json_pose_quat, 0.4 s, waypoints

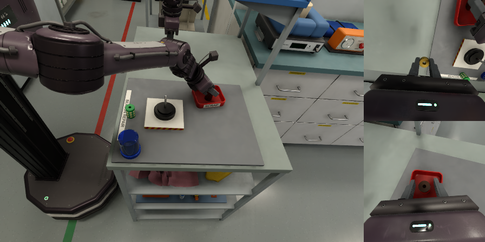R 706 73 919, 64 30 -70, 43 -90 0, 48. L 527 202 1006, 0 0 -100, 9 -100 0, 24. Base. Camera 530 -503 1436, 9 61 -79, 99 0 11
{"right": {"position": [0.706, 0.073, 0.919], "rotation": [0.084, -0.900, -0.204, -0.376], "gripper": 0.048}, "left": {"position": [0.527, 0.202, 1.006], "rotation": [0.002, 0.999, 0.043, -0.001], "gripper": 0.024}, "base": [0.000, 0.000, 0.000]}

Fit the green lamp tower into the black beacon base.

{"right": {"position": [0.654, 0.052, 0.981], "rotation": [0.056, -0.914, -0.249, -0.316], "gripper": 0.058}, "left": {"gripper": 0.013}}
